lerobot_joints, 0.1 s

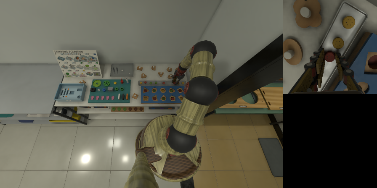R joints 27 47 37 71 0 25 43, 577 -280 830, 0 -1 -100, -94 -34 0, 26. Torso joints 398. Base. Camera 39 177 1866, 41 -7 -91, -17 -99 0
{"j1.pos": 27.2, "j2.pos": 46.8, "j3.pos": 36.9, "j4.pos": 70.6, "j5.pos": -0.3, "j6.pos": 25.0, "j7.pos": 43.0, "grip.pos": 20, "t1.pos": 397.6, "forward.pos": 0.0, "left.pos": 0.0, "turn_left.pos": 0.0}

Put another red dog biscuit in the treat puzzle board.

{"j1.pos": 27.2, "j2.pos": 45.3, "j3.pos": 36.8, "j4.pos": 71.6, "j5.pos": -0.3, "j6.pos": 25.7, "j7.pos": 42.9, "grip.pos": 19, "t1.pos": 397.6, "forward.pos": 0.0, "left.pos": 0.0, "turn_left.pos": 0.0}
